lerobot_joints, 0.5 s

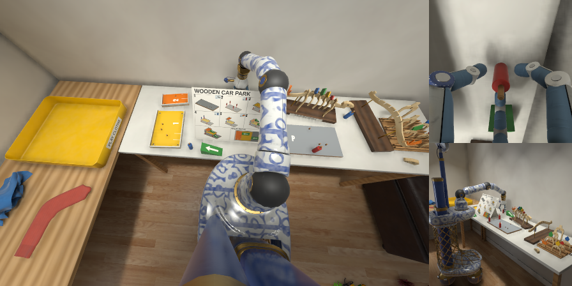R joints 6 72 24 50 -26 62 45, 684 46 38, -1 1 -100, 86 -50 -1, 46, tips 0 -31 146, 27 16 146, -27 15 146. Torso joints 523. Base. Camera -1 155 784, 40 3 -92, 7 -100 0
{"j1.pos": 5.8, "j2.pos": 72.4, "j3.pos": 24.4, "j4.pos": 50.0, "j5.pos": -26.0, "j6.pos": 62.1, "j7.pos": 45.1, "grip.pos": 32, "thumb_x.pos": 0.0, "thumb_y.pos": -30.8, "thumb_z.pos": 146.3, "index_x.pos": 27.0, "index_y.pos": 15.5, "index_z.pos": 146.0, "middle_x.pos": -27.1, "middle_y.pos": 15.2, "middle_z.pos": 146.2, "t1.pos": 523.3, "forward.pos": 0.0, "left.pos": 0.0, "turn_left.pos": 0.0}

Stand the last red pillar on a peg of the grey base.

{"j1.pos": 5.8, "j2.pos": 72.5, "j3.pos": 24.3, "j4.pos": 50.2, "j5.pos": -26.0, "j6.pos": 61.9, "j7.pos": 45.1, "grip.pos": 19, "thumb_x.pos": 0.0, "thumb_y.pos": -19.4, "thumb_z.pos": 146.3, "index_x.pos": 17.9, "index_y.pos": 10.4, "index_z.pos": 146.0, "middle_x.pos": -16.9, "middle_y.pos": 10.1, "middle_z.pos": 146.2, "t1.pos": 523.3, "forward.pos": 0.0, "left.pos": 0.0, "turn_left.pos": 0.0}
